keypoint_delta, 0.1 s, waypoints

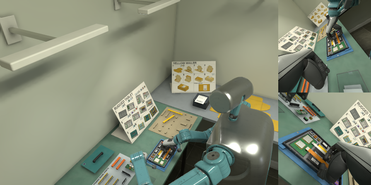R 171 1137 987, 2 100 -3, -84 3 54, 8, tips 18 30 106, 18 63 108, 7 43 72. L 5 1074 830, 0 100 0, -13 0 -99, 0, tips 21 -43 80, 18 -44 123, 6 -43 74. Base. Camera 1145, -1 55 84, 100 2 0

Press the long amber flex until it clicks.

R500495499496500504504500500t500499500i500500500m500500502 L504500503501501502501501502t500499500i499498500m500500500 B500500500
